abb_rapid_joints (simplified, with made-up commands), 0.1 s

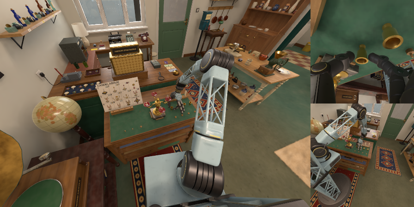R joints 25 55 18 92 -2 56 122, 679 -81 56, -31 29 -90, -67 -74 0, 30, tips 0 -30 175, 30 122 159, 0 24 176, -30 123 159. Torso joints 536. Base. Head -8 49. Camera 17 192 909, 65 -9 -75, -14 -99 0
MoveAbsJ [25.2,55.2,17.7,91.9,-2.2,56.3,121.9], v10, fine, tool0;
g_MoveTo 30.4;
Set_thumb [0.0,-29.7,174.8];
Set_index [30.3,121.9,159.1];
Set_middle [0.0,24.0,176.4];
Set_ring [-30.3,122.7,158.7];
Set_torso [535.9];
Set_base [0.0,0.0,0.0];
Set_head [-8.0,48.9];

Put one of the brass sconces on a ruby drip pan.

MoveAbsJ [25.1,55.2,17.7,92.1,-2.2,56.1,122.0], v10, fine, tool0;
g_MoveTo 37.3;
Set_thumb [0.0,-31.8,175.6];
Set_index [30.3,125.2,157.2];
Set_middle [0.0,29.4,178.2];
Set_ring [-30.3,124.6,156.1];
Set_head [-8.1,48.9];
